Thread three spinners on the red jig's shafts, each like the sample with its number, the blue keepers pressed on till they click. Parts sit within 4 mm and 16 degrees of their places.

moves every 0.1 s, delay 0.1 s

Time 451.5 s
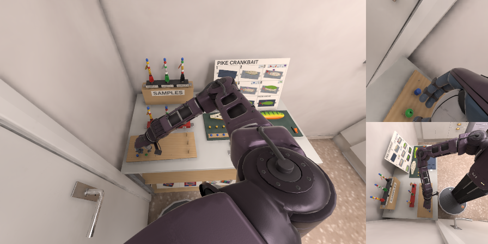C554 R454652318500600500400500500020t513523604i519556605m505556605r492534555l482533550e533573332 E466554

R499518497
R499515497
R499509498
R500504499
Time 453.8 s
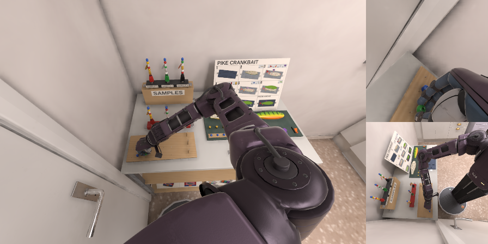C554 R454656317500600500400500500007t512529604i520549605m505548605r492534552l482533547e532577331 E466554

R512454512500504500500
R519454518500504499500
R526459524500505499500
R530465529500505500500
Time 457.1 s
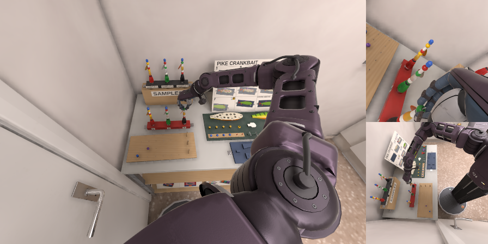C554 R501626365500600500404500526006t513529604i520549605m505547604r492534552l482533547e571552325 E466554

hold
R499499499t500502500i500499500
R499498499t499500500i500500501m500500501
R499497499t500498500i500502500m500502500
R499496499t500496500i500504500m500505500
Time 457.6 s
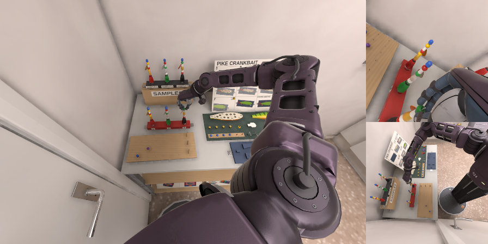C554 R501626365500600500404500526008t513528605i520550606m505547605r492534552l482533547e571552325 E466554

R499490498500501500500t500495500i500506499m500507500r500500501l500500501
R496485496500504500500r500500502
R484483485500509499500t500498500
R471485474500514499500i500501500m500502500r500500502l500500501
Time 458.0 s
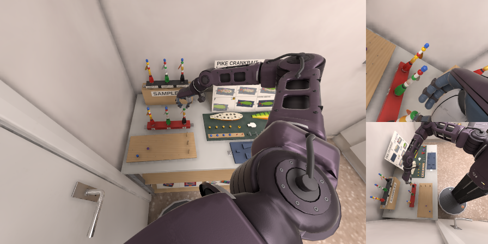C554 R500622364500600500405500531018t513523605i520555605m505554605r492534553l482533548e572551324 E466554

R462493467500516499500l500500501
R459502465500517500500l500500501
R458511466500517501500r500500501l500500501
R458516466500518501500l500500501
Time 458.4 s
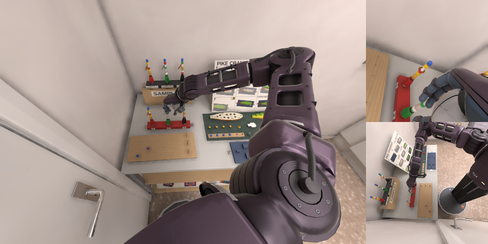C554 R484620350501600500414501552020t513523605i520556605m505555605r492534555l482533549e566548327 E466554

R459520466501519501500
R459524466501519501500
R460526466500518501500
R462528467500518500500e441531502
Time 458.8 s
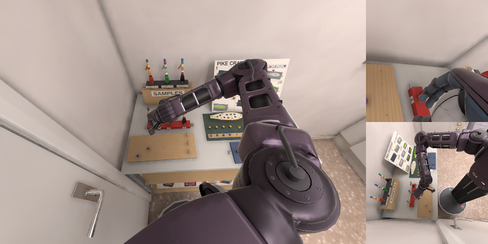C554 R467630336500600500431500573020t513523605i520556605m505555605r492534555l482533550e548559333 E466554

R463529468500518500500e439529496
R463530468501518500500e436524491
R467531470501517500500e436515487
R471529474501516500500e442511483
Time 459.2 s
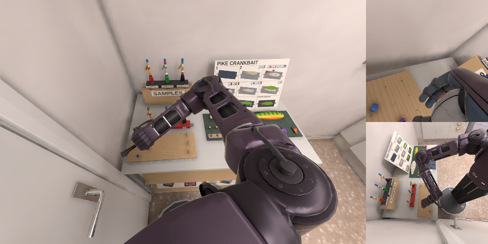C554 R451642322500600500453500588020t513523605i520556605m505555605r492534555l482533550e521572332 E466554

R480523483500511500500e459506485
R490516491500505500500e476501491
R497509496e488499496
Re496499499
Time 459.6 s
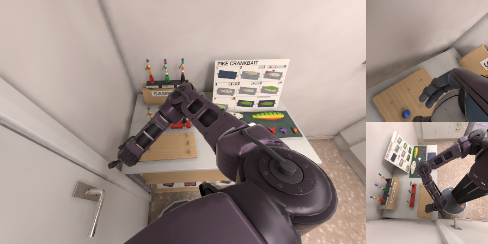C554 R444652316501600500466500594020t513523605i520556605m505555605r492534555l482533550e503575326 E466554

R500500499500500500500
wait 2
R500499499
R500501499
R498505499e496500498
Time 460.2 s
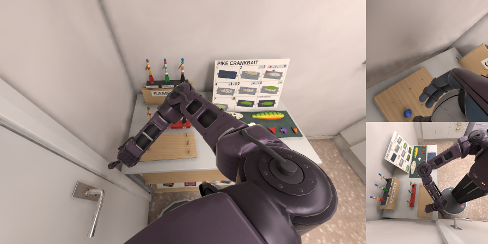C554 R444652316500600500466500594020t513523605i520556605m505555605r492534555l482533550e502575325 E466554

R497510498e493502496
R496515498e493507494
R497517498e496510494
R498512498
